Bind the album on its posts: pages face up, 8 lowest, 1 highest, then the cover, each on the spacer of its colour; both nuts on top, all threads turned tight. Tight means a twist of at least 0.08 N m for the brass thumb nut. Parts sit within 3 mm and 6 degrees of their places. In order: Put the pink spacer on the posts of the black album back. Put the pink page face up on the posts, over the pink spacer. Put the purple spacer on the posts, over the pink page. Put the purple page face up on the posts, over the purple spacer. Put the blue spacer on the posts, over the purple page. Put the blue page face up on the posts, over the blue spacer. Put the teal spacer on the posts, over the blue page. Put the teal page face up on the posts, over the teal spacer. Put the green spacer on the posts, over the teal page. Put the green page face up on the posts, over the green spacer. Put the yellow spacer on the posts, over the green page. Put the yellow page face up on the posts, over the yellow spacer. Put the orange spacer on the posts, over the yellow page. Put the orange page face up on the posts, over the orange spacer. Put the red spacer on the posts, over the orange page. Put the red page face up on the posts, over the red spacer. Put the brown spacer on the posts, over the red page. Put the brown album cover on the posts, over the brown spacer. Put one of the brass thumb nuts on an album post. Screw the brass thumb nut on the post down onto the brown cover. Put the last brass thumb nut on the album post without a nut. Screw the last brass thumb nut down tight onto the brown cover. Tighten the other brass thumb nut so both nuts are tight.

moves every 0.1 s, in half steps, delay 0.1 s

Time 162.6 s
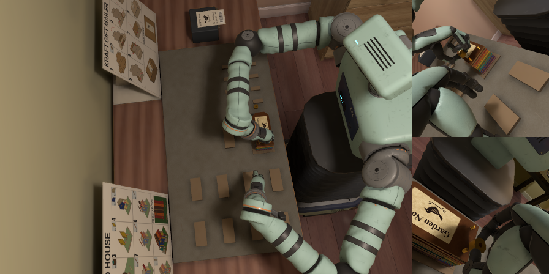C569 R537789354494600500599506489006t515526590i515551592m506538552e528746424 L532784309500600500491500400070t513502604i518419605m503419605e584751243

R502498501499500498500
R502502501498500494500
R502506501498500492500
R503512503498500494500
R501514504499500496500
R501510502
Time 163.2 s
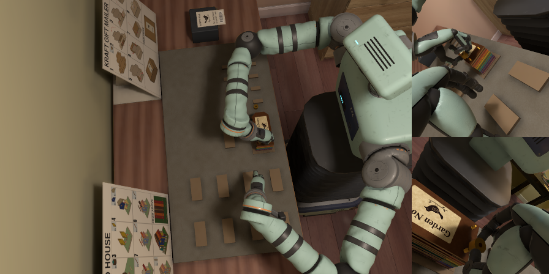C569 R538791354499600499599501489006t515526590i515551592m506538552e528749425 L532784309500600500491500400070t513502604i518419605m503419605e584751243

R502506501
R502504501
R502502501
R502502501
R503502503
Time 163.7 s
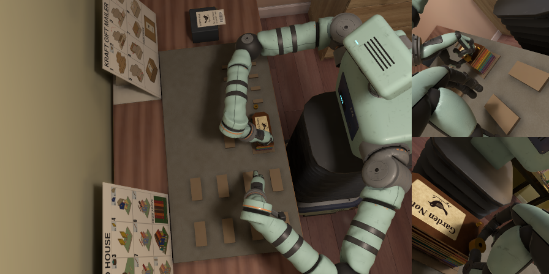C569 R538793353499600499599500489006t515526590i515551592m506538552e529751424 L532784309500600500491500400070t513502604i518419605m503419605e584751243

R503502503
hold
hold
R502498501500514500500
R501498502500530500500
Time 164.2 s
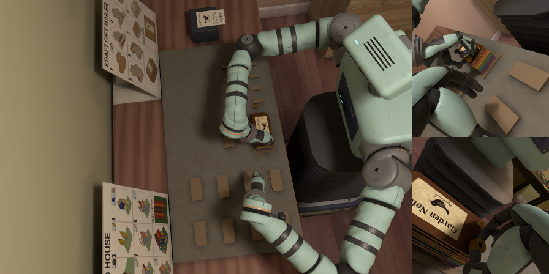C569 R538794354499600499599500489006t515526590i515551592m506538552e529751424 L532784309500600500491500400070t513502604i518419605m503419605e584751243

R501498502500550500500t501505499i501494497
R501498502500572500500
R499498502500588500500
R499498502500600500500e514512571
R499500504500604500500
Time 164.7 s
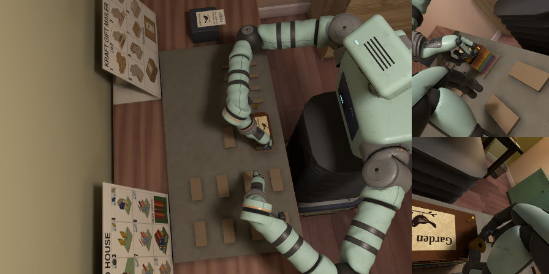C569 R537794353499600500578501438006t515525590i515550592m506538552e530754437 L532784309500600500491500400070t513502604i518419605m503419605e584751243

R499500504499606498500
R499500504499606498500e509486541
R500498506500604500500
R502500506500604500500
R501500504498606501500
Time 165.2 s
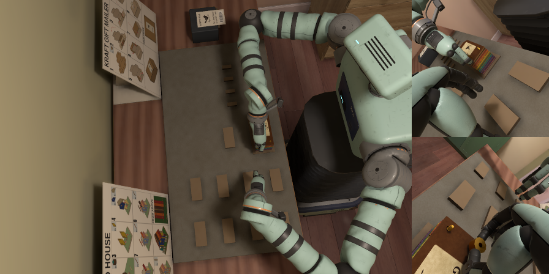C569 R537794354500600502491502400006t515526590i515551592m506538552e532751450 L532784309500600500491500400070t513502604i518419605m503419605e584751243

R503498503499606502500
R503498503501606502500
R503498503501606502500
R503498503501604502500
R503498503501586502500
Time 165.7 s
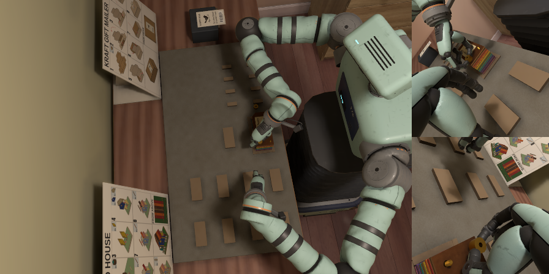C569 R537794355502600500411501454006t515526590i515551591m506538552e528745435 L532784309500600500491500400070t513502604i518419605m503419605e584751243

R503498503503564503500
R501498504502536501500
hold
hold
R502498501502492499500t501504498i501496498
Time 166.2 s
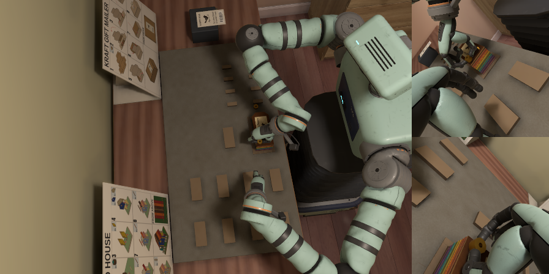C569 R537794355501600499400501502006t515526590i515551592m506538552e528733419 L532784309500600500491500400070t513502604i518419605m503419605e584751243

R502496499502478499500t500502499i500499499e497532524
R502496499499454498500t500499500i500501500
R502498501499430498500t500498500i500501500
R502498501499412498500t500498500i500502500
R501498502499400498500t499497500
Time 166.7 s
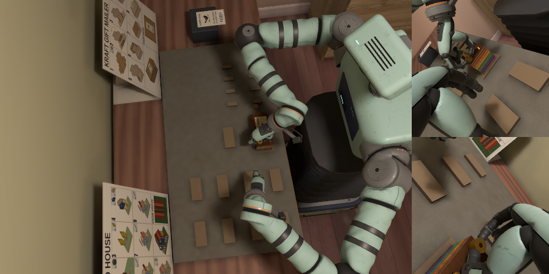C569 R537794354502600501405503469008t515524590i515553592m506538552e528744430 L532784309500600500491500400070t513502604i518419605m503419605e584751243

R501498502502394499500i500501499
R502498499502392499500t499500500i500502500
R502496499501394498500t500501500m500500502
R502496499501394498500
R502496499499394498500e500510492
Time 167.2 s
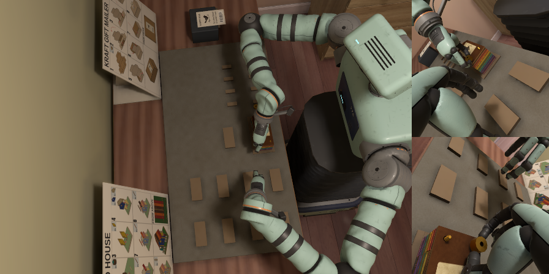C569 R537794354501600506473506404011t514523590i515555592m506538553e532753448 L532784309500600500491500400070t513502604i518419605m503419605e584751243

R502496499500394500500m500499502
R502496499502394501500i499500500m500499504
R504496499502392501500m500500505
R504498501502392501500m500500504
R504498501501394502500m500500503
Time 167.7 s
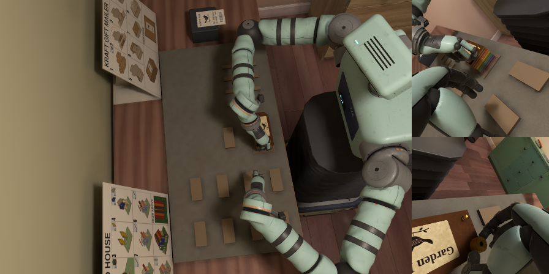C569 R537794354495600506567507426011t514523590i514555592m506537558e530754439 L532784309500600500491500400070t513502604i518419605m503419605e584751243

R504496501501394502500m500500503
R505496503501398504500
R505498503501412504500
R503498503501434502500
R501496504501464502500
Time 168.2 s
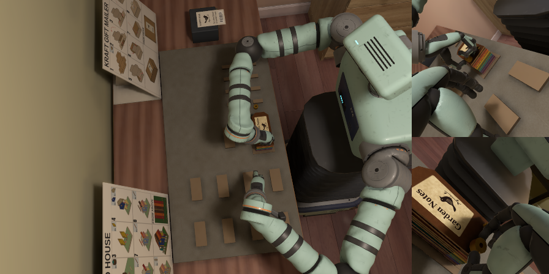C569 R537794354491600499599509512011t514523590i514555592m506537562e529749420 L532784309500600500491500400070t513502604i518419605m503419605e584751243

R501496504501488502500
hold
hold
R504498501t500503500i500497500
Rt500505500i501495500
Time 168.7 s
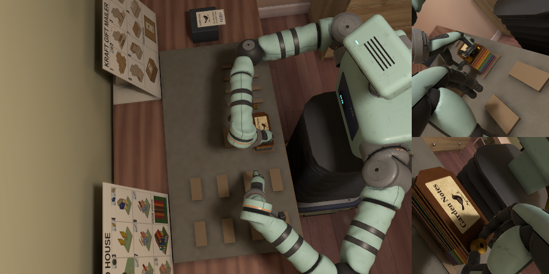C569 R537794354491600497595510529011t514523590i514555592m506537562e529748417 L532784309500600500491500400070t513502604i518419605m503419605e584751243

R502498501498506501500i501495500
R502498501498518501500t500499500
R502498501500540500500t500500499i500498499
R501498502500564500500t500504498i500496498m500500498e501522537
R501496502500586500500i501496497m500500497
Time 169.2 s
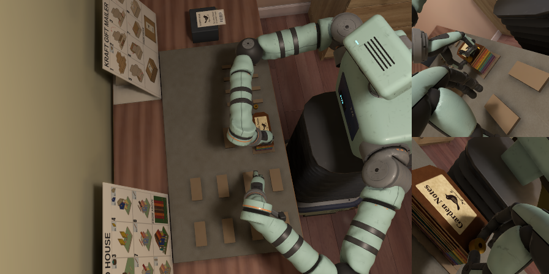C569 R537794354490600499599510513008t514524591i515551592m506537562e529749419 L532784309500600500491500400070t513502604i518419605m503419605e584751243

R499496502500600500500t501503499i501498499
R499498502500604500500m500500497
R501498504498606501500t501504498i500497498
R501496504498606501500i500496498m500500497
R501498504500606500500t501505498e508494554
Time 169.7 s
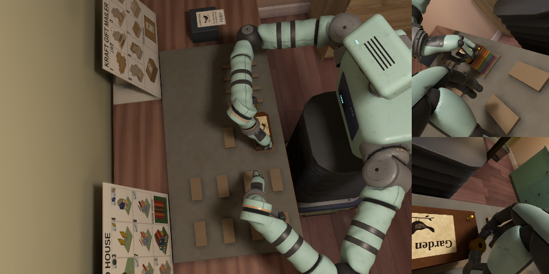C569 R537794354493599508570511429007t514525590i515551591m506537558e530753437 L532784309500600500491500400070t513502604i518419605m503419605e584751243

R501498504500606500500i501495498m500500497
R501496504498606501500
R501498504498606501500m500500498e498482507
R501498504500606500500
R503496503501606502500
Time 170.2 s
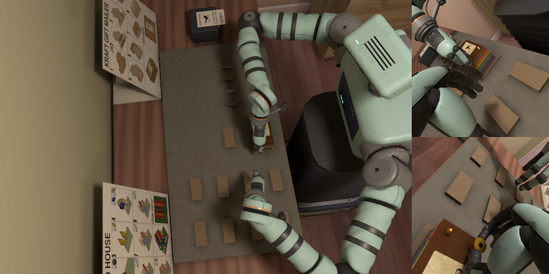C569 R537794354503599510478510403006t514525590i515552591m506537554e531748446 L532784309500600500491500400070t513502604i518419605m503419605e584751243

R503496503501606502500t502506498i501494498m500501499
R503496503501606502500
R503496503501604502500
R502496501501590502500
R502496501501568502500
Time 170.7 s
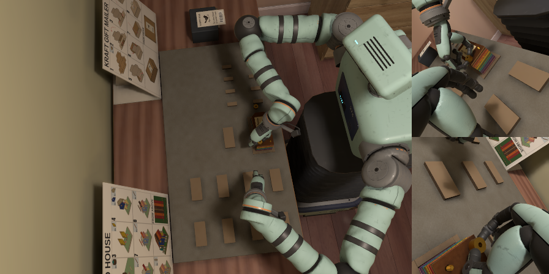C569 R537794355510599503407510466006t515526590i515552592m506538553e528736430 L532784309500600500491500400070t513502604i518419605m503419605e584751243

R502496501502538501500e503478463
hold
hold
hold
R501498502500492500500t501505498i501495497
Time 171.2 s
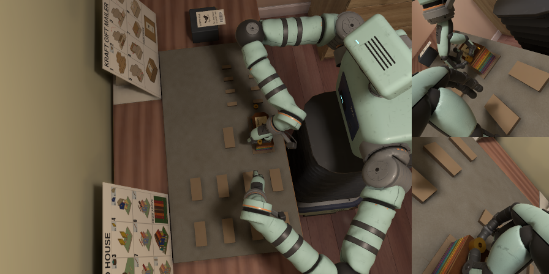C569 R537794355510599500401510498006t515526590i515551592m506538553e528730422 L532784309500600500491500400070t513502604i518419605m503419605e584751243

R501498502500478500500t500502499i500498499
R501496502500454500500t500499500i500501500
R502496499500432500500i500502500
R502498499500414500500t500498500i500502500
R502498501500400500500t499497500i500502500
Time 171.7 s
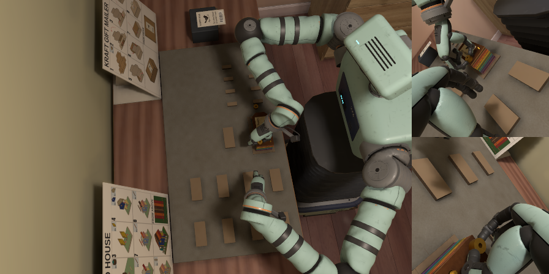C569 R537794354510599504407510466008t515524591i515553592m506538553e528737430 L532784309500600500491500400070t513502604i518419605m503419605e584751243

R501498502500394500500i500502500
R501498502498394501500t499499500i499503500m500499502
R502498501498396499500t500501500m500499505
R502498499499396498500i500501500e506524513
R502496499500396500500m500500505
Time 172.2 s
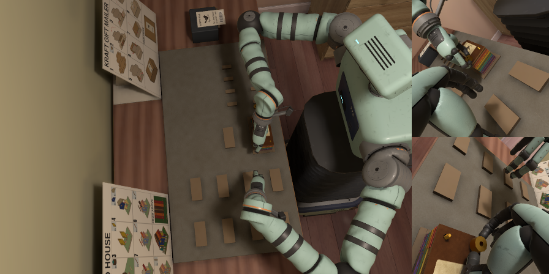C569 R537794355502599510476511403012t514522591i514556592m506537555e531748446 L532784309500600500491500400070t513502604i518419605m503419605e584751243

R502496499500394500500m500500505
R504498499500394500500
R504498501500394500500e494518445
R504496501499396498500
R504496501499396498500
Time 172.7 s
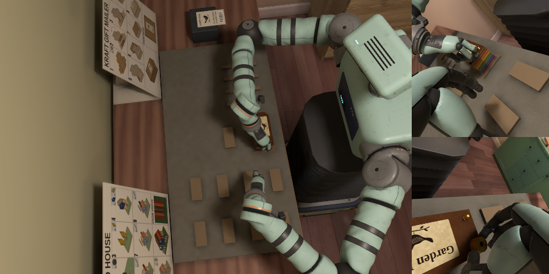C569 R537794354493599508568511427011t515523591i515556592m506537562e530753438 L532784309500600500491500400070t513502604i518419605m503419605e584751243

R505496503500394500500
R505498503501398502500
R503498503501414502500
R503496503500434500500
R503496503500464500500
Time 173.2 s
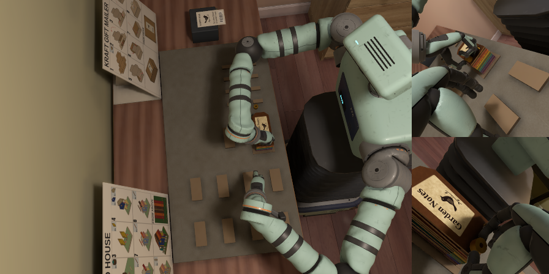C569 R537794354490600499599510512011t515523591i515556592m506537562e529749420 L532784309500600500491500400070t513502604i518419605m503419605e584751243

R501498504501488502500
hold
hold
R502496501t500502500i500497500
R504496499t500505500i500494500
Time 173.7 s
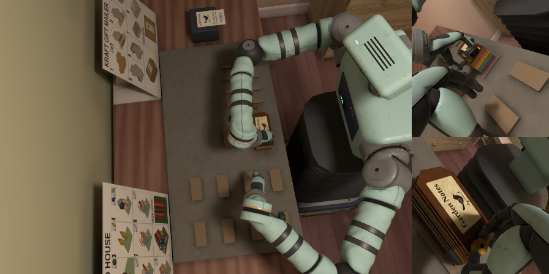C569 R537794354490600497595510529011t515523591i515556592m506537562e529748417 L532784309500600500491500400070t513502604i518419605m503419605e584751243

R502496499498506501500t500504500
R502498501498518501500t499500500i501494500
R503498503500542500500t500499499i501498498
R501498502500564500500t500503498i501496497m500500499
R499498502500584500500t501506497i501495497m500500497
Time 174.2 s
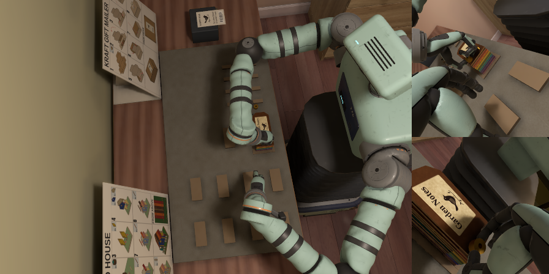C569 R538794354490599500599510506007t514524591i515551592m506537562e529749420 L532784309500600500491500400070t513502604i518419605m503419605e584751243

R499496502500600500500
R499496502498606501500t501506498i500494498m500500497
R499498502498606501500m500500497
R501498504498606501500
R499498504498606501500i501494497m500500497e508494554
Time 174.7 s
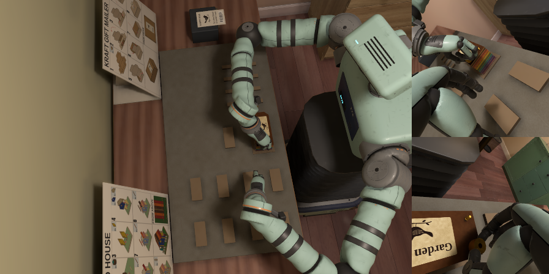C569 R537794354493599508563511423006t515525590i515551592m506537557e530752437 L532784309500600500491500400070t513502604i518419605m503419605e584751243

R499498504499606498500
R501498504499606498500e503482524
R501498504498606501500m500500498
R502498506499606502500
R504498505500606500500
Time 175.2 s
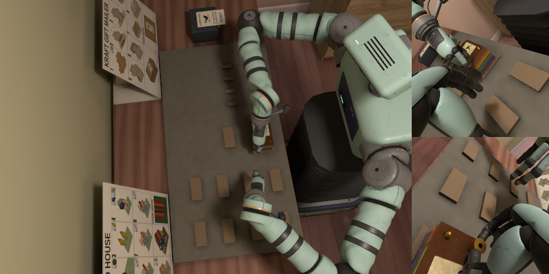C569 R537794354503599510468510406006t515526590i515551592m506537554e531747446 L532784309500600500491500400070t513502604i518419605m503419605e584751243

R503498503500606500500
R503496503501606502500
R503496503501604502500
R503498503501590502500
R503496503502568501500
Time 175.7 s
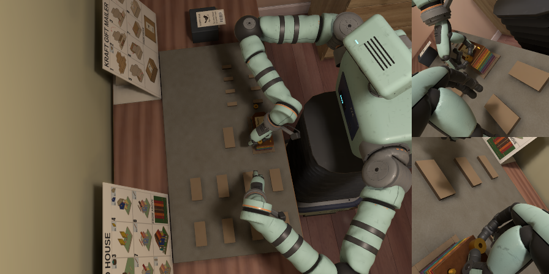C569 R537795355510599502404510474006t515526590i515551592m506537553e528736430 L532784309500600500491500400070t513502604i518419605m503419605e584751243

R501496502502538501500
hold
hold
hold
hold
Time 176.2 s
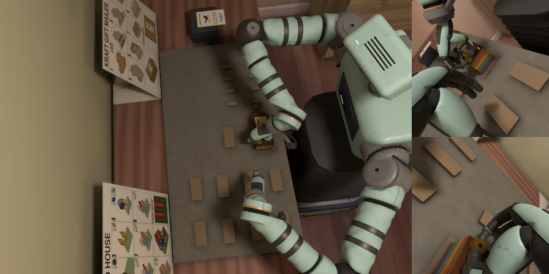C569 R537794355510600500401510498006t515526590i515551592m506537553e528728421 L532784309500600500491500400070t513502604i518419605m503419605e584751243

R503496503500492500500t501504498i501495498m500501499
R502496501500480500500t500502499i500498499m500500499
R502498501500456500500t500499500i500501500m500499500e495546545
R502498501500432500500m500499501
R501498502500412500500t500498500i500502500
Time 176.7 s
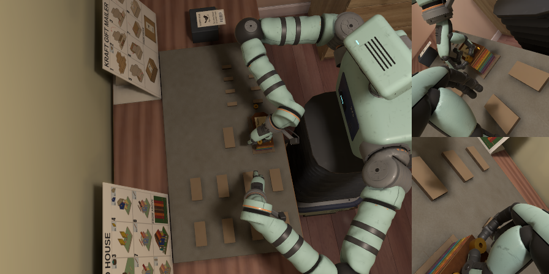C569 R537794354509600503404510473007t515525590i515552592m506537553e528733426 L532784309500600500491500400070t513502604i518419605m503419605e584751243

R502498501500400500500t499497500i500502499
R502498501500396500500
R502498501499396498500t500499500i500501500
R502496499498396499500t500501500
R502496499498396499500e507524515
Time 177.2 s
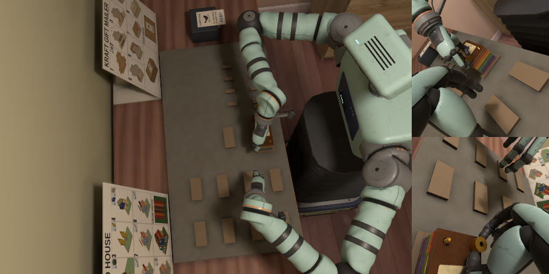C569 R537794355503599510466511407011t514522590i515555592m506537554e530746444 L532784309500600500491500400070t513502604i518419605m503419605e584751243

R502498499500396500500
R502498499500394500500i500501500m500500504
R502496499498394501500m500500505
R504496501498396501500m500500505
R504498501500396500500m499500505
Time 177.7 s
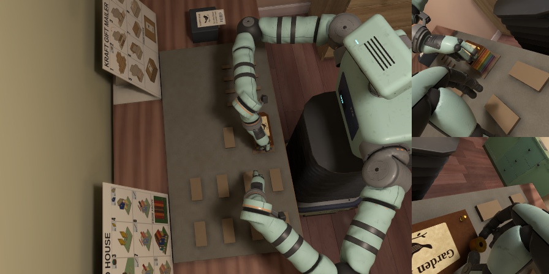C569 R537794354494599508559510420010t514523590i515556592m506536558e530751441 L532784309500600500491500400070t513502604i518419605m503419605e584751243

R504498501500394500500
R505496503500394500500
R505496503501400502500m500500501
R503498503501414502500
R503498503501432502500
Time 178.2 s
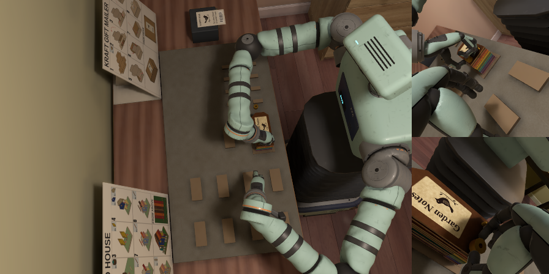C569 R537794354490600499599510504010t514523590i515556592m505536562e529749423 L532784309500600500491500400070t513502604i518419605m503419605e584751243

R503496503501464502500
hold
hold
R501498502500500500500t500503500i500497500
R501498502t500505500i500495500
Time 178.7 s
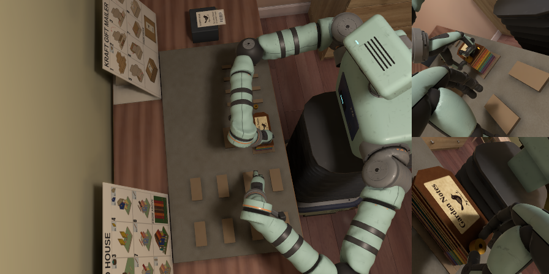C569 R537794354490599497596510527010t514523590i515556592m505536562e529747417 L532784309500600500491500400070t513502604i518419605m503419605e584751243

R502498501500508500500i500495500
R502498501500518500500t500498500i501495500
R501498504500540500500t500500499i500498499
R501498502501564502500t501503498i501497497m500500498
R501498502501586502500t501506497i501495496m500500497e502522554
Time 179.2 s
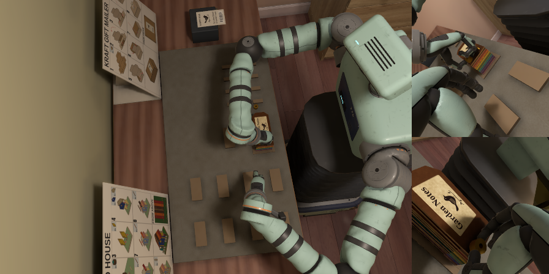C569 R537794354490599500599510505007t514525590i515552592m505536562e529748420 L532784309500600500491500400070t513502604i518419605m503419605e584751243

R501496502500600500500i501495497
R499496502498604499500t501506498i501494498m500500497
R499496502498606501500
R501496502500606500500m500500497
R499498504498606501500t500505498
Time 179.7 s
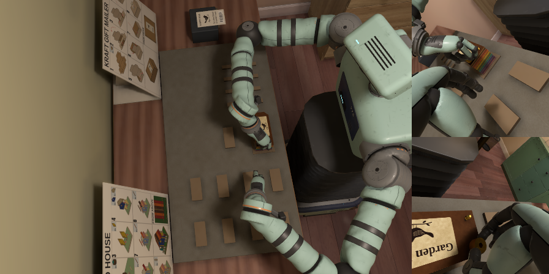C569 R537794354493599509561511422005t515526590i515552592m505536557e530751437 L532784309500600500491500400070t513502604i518419605m503419605e584751243

R499498504498604501500e506484540
R501498504500604500500m500500498
R501498504500606500500
R501498504500606500500
R501498504501606502500m500501498e490480461
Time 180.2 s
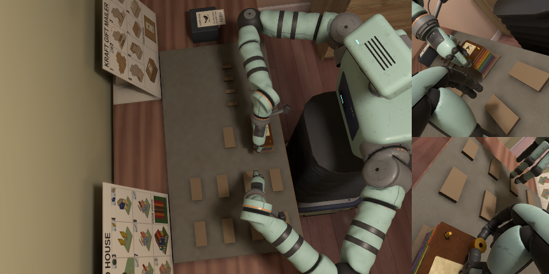C569 R537795354504599510467511406005t515526590i515552592m505536554e530745445 L532784309500600500491500400070t513502604i518419605m503419605e584751243

R501498504501606502500
R503496503498606501500
R503496503500604500500
R503496503501588502500
R503496503501568502500
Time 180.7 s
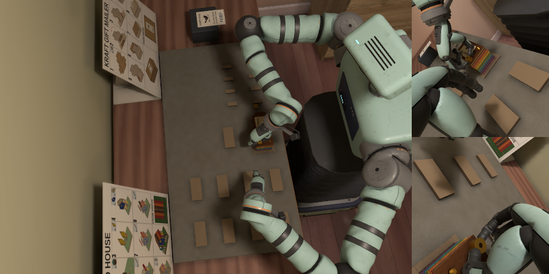C569 R537795355510599502404510475006t515526590i515552592m505537553e528735430 L532784309500600500491500400070t513502604i518419605m503419605e584751243

R501496504502538499500
R501496504502512499500
hold
hold
R502498501500492500500t500504499i500496498
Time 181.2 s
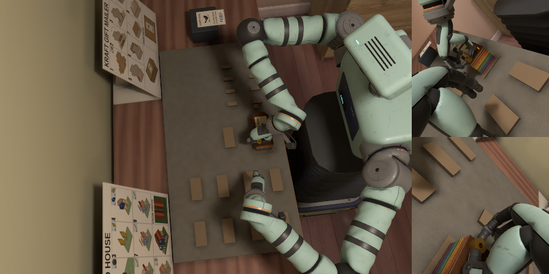C569 R537794355510600500400510499006t515526590i515552592m505537553e528727421 L532784309500600500491500400070t513502604i518419605m503419605e584751243

R502498501500480500500t500501499i500498499
R501496502500456500500t500499500i500501500
R501498502500430500500t500499500
R501498502500412500500t499498500i500502500
R502498501499402498500t499498500i500502500
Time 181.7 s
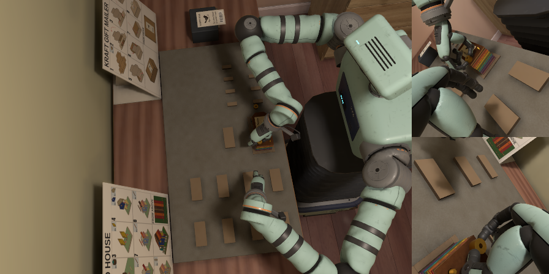C569 R537795354509599505410510459008t515525590i515553592m505537553e528734429 L532784309500600500491500400070t513502604i518419605m503419605e584751243

R502498501499396498500t499498500i500502500
R502498499498394501500t500499500i500502500m500500501
R502496499498394501500t500501500m500499505e511532536
R500496500499396498500t500501500m500500505
R502498499499396498500m500500505
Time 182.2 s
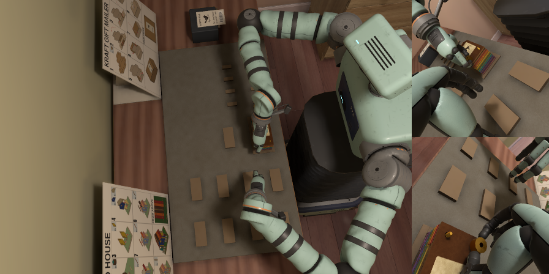C569 R537795355501599511484511402011t514523590i515556592m505537556e530746445 L532784309500600500491500400070t513502604i518419605m503419605e584751243

R502496499498396499500m500500505
R502496499498394501500
R504498501500394500500m500500503e494520445
R506498500500394500500
R504496501500396500500
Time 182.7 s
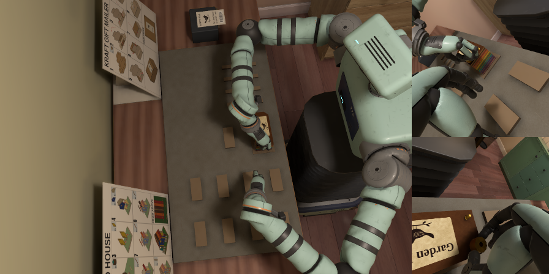C569 R537795354493599507574510433010t514523590i515556592m505537562e530750438 L532784309500600500491500400070t513502604i518419605m503419605e584751243

R505496503500396500500
R505496503500398500500
R503498503501414502500
R503498503501434502500
R503496503501462502500
